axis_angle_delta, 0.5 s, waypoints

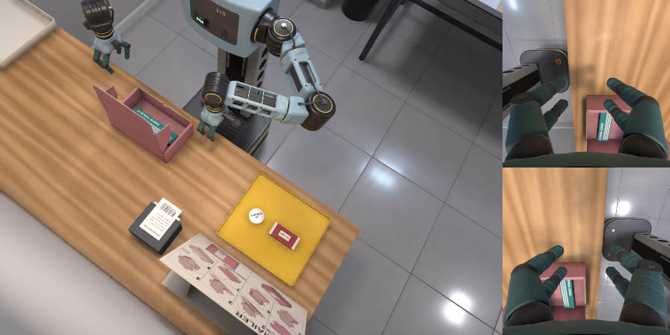R 387 -220 142, 0 0 -100, -100 0 0, 61, tips 18 -39 131, 19 39 131, -19 39 131, -19 -38 131. L 387 208 143, 0 0 -100, 100 0 0, 56, tips 19 36 131, 19 -36 131, -19 -36 130, -19 36 131. Base. Camera 862 549 1215, -37 -14 -92, -56 82 10

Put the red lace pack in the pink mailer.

right position: 0.0 -0.1 0.0; gripper: 6.2; thumb: 0.0 -0.1 0.0; index: 0.0 0.0 0.0; middle: 0.0 0.0 0.0; ring: 0.0 0.0 0.0
left position: 0.0 -0.1 0.0; rotation: 0.98 0.20 0.04 0.1; gripper: 5.7; thumb: 0.0 0.0 0.0; index: 0.0 0.0 0.0; middle: 0.0 0.0 0.0; ring: 0.0 0.1 0.0
base: 0.0 2.2 0.0
